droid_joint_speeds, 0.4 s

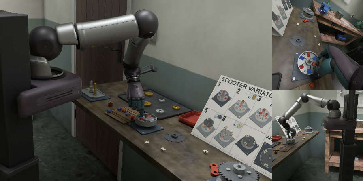R joints 37 78 52 90 99 -90 7, 486 -125 73, 11 -11 -99, -75 -66 0, 8, tips 15 31 124, 15 63 125, 7 44 68, -10 41 60, -22 41 54. Torso joints 849. Base. Camera -610 -820 624, 79 52 -33, 57 -82 7

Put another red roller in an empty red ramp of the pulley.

[-0.06, -0.04, 0.05, 0.06, -0.13, 0.00, -0.55, 0.91, 0.000, -0.003, 0.000, 0.000, 0.000, 0.000, 0.001, 0.000, 0.001, 0.000, 0.000, 0.004, 0.003, -0.004, 0.009, -0.003, 0.000, 0.000, 0.000]
